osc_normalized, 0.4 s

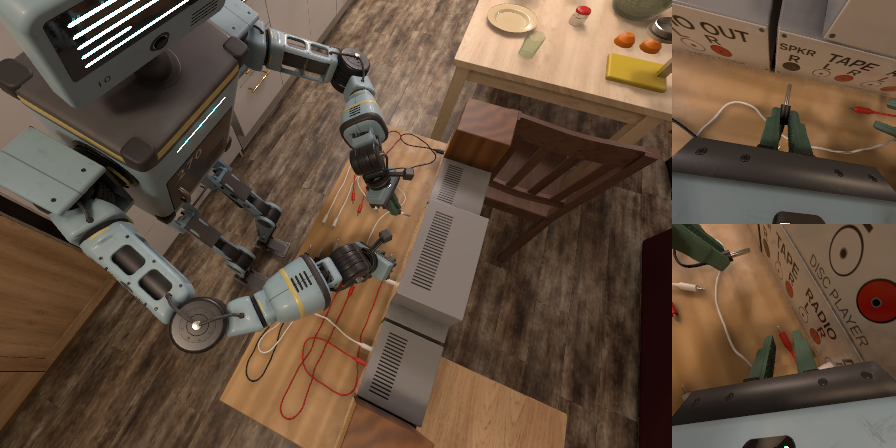R 631 2 50, 33 54 -78, 94 -26 22, 25. L 598 156 53, 50 0 -86, -1 -100 -1, 13. Base. Camera 641 -306 844, -21 39 -90, 90 43 -2

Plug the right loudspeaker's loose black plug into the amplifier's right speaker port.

[0.020, 0.011, -0.033, 0.003, -0.001, 0.038, 0.54, 0.096, 0.004, -0.046, 0.000, 0.001, 0.022, 1.00, 0.000, 0.000, 0.000]
